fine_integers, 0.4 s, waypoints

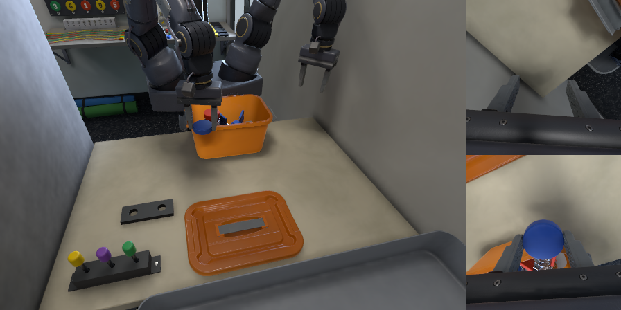R 449 -101 182, 1 0 -100, -37 -93 0, 54. L 360 302 207, 0 0 -100, -81 -59 0, 65. Base. Camera 1025 -209 557, -72 25 -64, 32 95 1
44935,-10092,18194,30830,-5995,91,5413,36003,30210,20723,27956,-14230,-11,6504,0,0,0

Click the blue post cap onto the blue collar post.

37521,1587,17326,30852,-5985,11,4466,35993,30258,20711,27954,-14231,1,6505,5,1,0
